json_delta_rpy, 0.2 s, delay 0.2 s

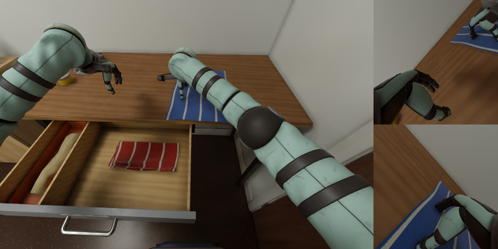R 736 19 131, 2 0 -100, 100 -6 2, 78, tips 13 -6 104, 18 86 105, 3 84 105. L 656 258 212, 0 0 -100, -100 6 0, 45, tips 13 -11 104, 18 -68 105, 3 -68 105. Base. Head 0 36. Camera 214 2 530, 64 0 -77, 0 -100 0

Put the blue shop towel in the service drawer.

{"right": {"position": {"x": -3.7, "y": -9.1, "z": 10.7}, "rotation": {"roll": 0.0, "pitch": 0.3, "yaw": 0.0}, "grip": 0.80, "thumb": {"thumb_x": 0.2, "thumb_y": 1.5, "thumb_z": 0.1}, "index": {"index_x": -0.1, "index_y": -2.8, "index_z": 0.7}, "middle": {"middle_x": -0.1, "middle_y": -2.3, "middle_z": 0.2}}, "left": {"position": {"x": 3.6, "y": -18.6, "z": -1.4}, "rotation": {"roll": -0.1, "pitch": -0.3, "yaw": 0.1}, "grip": 0.60}}
